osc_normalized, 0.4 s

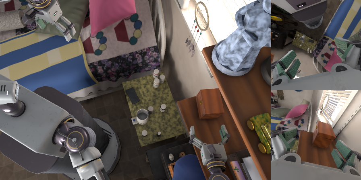R 334 -698 106, 82 45 -35, 50 -87 4, 112. L 352 -13 326, 0 0 -100, 0 100 0, 112. Camera 48 -544 1013, 31 20 -93, 48 -88 -3

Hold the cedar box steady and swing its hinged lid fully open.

[0.008, -0.026, -0.057, 0.068, 0.010, -0.090, -1.00, 0.000, 0.000, 0.000, 0.000, 0.000, 0.000, -1.00]
